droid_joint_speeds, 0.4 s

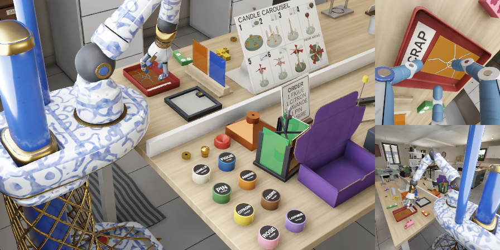R joints 3 46 34 116 -19 17 -49, 434 262 65, 1 34 -94, 4 94 34, 54, tips 0 -35 147, 30 17 147, -30 18 147. Torso joints 584. Base. Camera -476 -1129 1043, 49 64 -60, 80 -60 2

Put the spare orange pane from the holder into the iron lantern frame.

[-0.13, -0.46, -0.10, -0.15, 0.42, 0.57, 0.72, 0.62, 0.000, 0.000, 0.000, 0.000, 0.000, 0.000, 0.000, 0.000, 0.000, 0.000, 0.000, 0.000, 0.000]
